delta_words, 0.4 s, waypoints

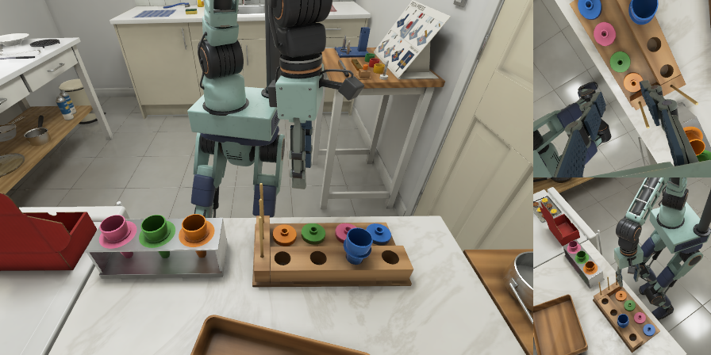R 60 341 446, 6 100 -3, -26 -1 -97, 57. Camera 533, -1 63 77, 100 2 0

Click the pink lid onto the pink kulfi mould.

R right 86 down 32 near 10 tipaway 1 ccw 6 tipleft 2
